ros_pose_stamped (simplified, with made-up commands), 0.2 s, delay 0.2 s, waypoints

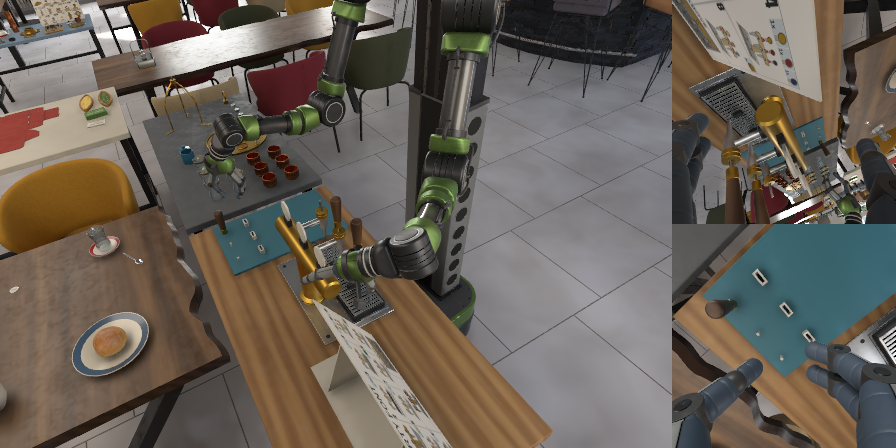R 601 -242 209, -6 5 -100, -75 66 8, 37, tips 0 -28 145, 12 27 147, -12 27 147. L 584 359 293, 7 -54 -84, 83 -44 35, 126, tips 0 75 146, 12 -74 147, -12 -74 147. Base. Camera 893 893 1003, -39 -65 -66, -82 57 -8
right_pose: {position: {x: 0.6007, y: -0.2421, z: 0.2090}, orientation: {x: 0.412, y: -0.910, z: -0.033, w: 0.017}}
right_gripper: {position: 0.0375}
right_thumb: {thumb_x: 0.0000, thumb_y: -0.0276, thumb_z: 0.1450}
right_index: {index_x: 0.0115, index_y: 0.0268, index_z: 0.1466}
right_middle: {middle_x: -0.0115, middle_y: 0.0272, middle_z: 0.1467}
left_pose: {position: {x: 0.5837, y: 0.3594, z: 0.2930}, orientation: {x: 0.843, y: 0.458, z: -0.100, w: 0.263}}
left_gripper: {position: 0.1261}
left_thumb: {thumb_x: 0.0000, thumb_y: 0.0751, thumb_z: 0.1456}
left_index: {index_x: 0.0115, index_y: -0.0738, index_z: 0.1466}
left_middle: {middle_x: -0.0115, middle_y: -0.0737, middle_z: 0.1468}
base: {forward: 0.0000, left: 0.0000, turn_left: 0.000}

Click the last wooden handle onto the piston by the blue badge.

right_pose: {position: {x: 0.6246, y: -0.2963, z: 0.1724}, orientation: {x: 0.356, y: -0.934, z: -0.030, w: 0.012}}
right_gripper: {position: 0.0370}
right_thumb: {thumb_x: 0.0000, thumb_y: -0.0277, thumb_z: 0.1449}
right_index: {index_x: 0.0115, index_y: 0.0271, index_z: 0.1467}
right_middle: {middle_x: -0.0115, middle_y: 0.0273, middle_z: 0.1468}
left_pose: {position: {x: 0.5836, y: 0.3599, z: 0.2928}, orientation: {x: 0.844, y: 0.458, z: -0.097, w: 0.260}}
left_thumb: {thumb_x: 0.0000, thumb_y: 0.0753, thumb_z: 0.1451}
left_index: {index_x: 0.0115, index_y: -0.0738, index_z: 0.1465}
left_middle: {middle_x: -0.0115, middle_y: -0.0745, middle_z: 0.1468}
base: {forward: 0.0001, left: 0.0002, turn_left: 0.000}
